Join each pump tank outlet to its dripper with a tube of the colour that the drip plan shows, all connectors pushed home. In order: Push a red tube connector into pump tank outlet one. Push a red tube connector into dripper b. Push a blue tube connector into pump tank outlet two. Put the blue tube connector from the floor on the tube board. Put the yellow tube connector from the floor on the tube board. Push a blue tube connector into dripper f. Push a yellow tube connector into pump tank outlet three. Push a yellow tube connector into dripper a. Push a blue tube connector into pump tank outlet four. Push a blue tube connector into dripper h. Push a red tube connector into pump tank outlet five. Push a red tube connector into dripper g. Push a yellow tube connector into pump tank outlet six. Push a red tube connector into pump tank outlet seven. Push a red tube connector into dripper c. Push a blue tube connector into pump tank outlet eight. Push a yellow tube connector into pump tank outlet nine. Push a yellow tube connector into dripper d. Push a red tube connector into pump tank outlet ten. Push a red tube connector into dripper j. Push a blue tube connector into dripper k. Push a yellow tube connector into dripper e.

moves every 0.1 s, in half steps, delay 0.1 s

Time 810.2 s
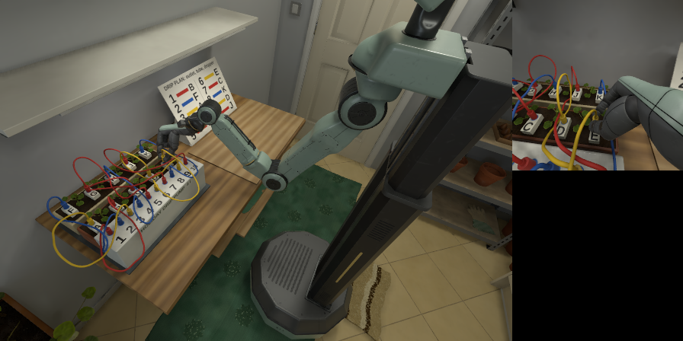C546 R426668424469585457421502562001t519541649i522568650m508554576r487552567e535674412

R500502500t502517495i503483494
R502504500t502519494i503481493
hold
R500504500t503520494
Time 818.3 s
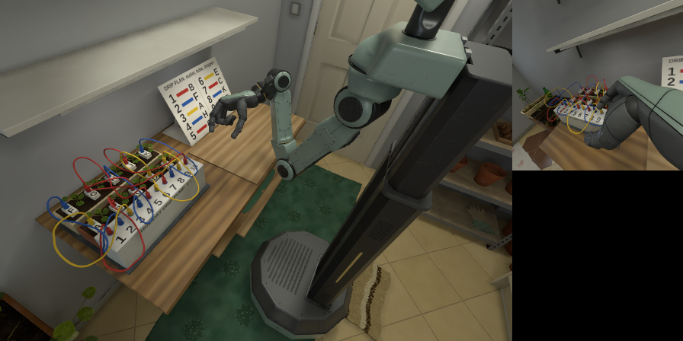C546 R483628417475561424405498530038t519517649i519596650m508552590r487548579e551676429

done
